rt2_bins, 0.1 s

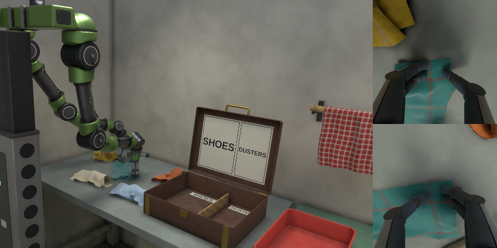R 511 -124 798, 0 0 -100, -66 -75 0, 28, tips 0 -24 146, 12 22 147, -12 22 146. L 635 68 798, 0 0 -100, 79 -62 0, 28, tips 0 23 146, 12 -22 147, -12 -23 147. Base. Camera -783 -1378 1532, 80 56 -23, 58 -81 5

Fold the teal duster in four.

0 129 129 128 128 128 128 213 128 129 128 128 127 128 128 127 128 127 128 128 128 128 128 217 128 127 128 128 130 128 128 130 128 128 128 128
